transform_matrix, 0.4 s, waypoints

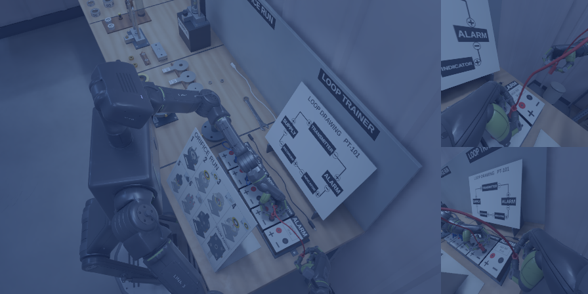R 520 -296 134, -37 65 -67, 86 50 1, 2, tips 14 34 106, 18 58 107, 6 45 62, -10 43 56, -22 42 51. L 474 -134 71, -18 -73 -66, -97 23 1, 2, tips 17 -34 106, 18 -58 108, 7 -45 62, -11 -44 55, -22 -42 51. Base. Camera 213 -629 1294, 8 56 -82, 99 -15 -1
right matrix: -0.339 0.865 -0.371 0.520 0.574 0.502 0.646 -0.296 0.745 0.006 -0.667 0.134; gripper: 0.002; thumb: 0.014 0.034 0.106; index: 0.018 0.058 0.107; middle: 0.006 0.045 0.062; ring: -0.010 0.043 0.056; little: -0.022 0.042 0.051
left matrix: -0.143 -0.973 -0.181 0.474 -0.642 0.230 -0.731 -0.134 0.753 0.012 -0.657 0.071; gripper: 0.002; thumb: 0.017 -0.034 0.106; index: 0.018 -0.058 0.108; middle: 0.007 -0.045 0.062; ring: -0.011 -0.044 0.055; little: -0.022 -0.042 0.051
base: 0.000 0.000 0.000

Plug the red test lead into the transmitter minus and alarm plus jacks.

right matrix: -0.339 0.865 -0.371 0.521 0.574 0.502 0.646 -0.296 0.745 0.006 -0.667 0.134; gripper: 0.000; thumb: 0.016 0.045 0.102; index: 0.022 0.045 0.098; ring: -0.010 0.044 0.055; little: -0.021 0.042 0.051
left matrix: -0.142 -0.973 -0.181 0.473 -0.642 0.230 -0.731 -0.133 0.753 0.013 -0.658 0.067; gripper: 0.000; thumb: 0.021 -0.059 0.089; index: 0.024 -0.035 0.090; middle: 0.007 -0.045 0.063; ring: -0.010 -0.044 0.055; little: -0.021 -0.041 0.052
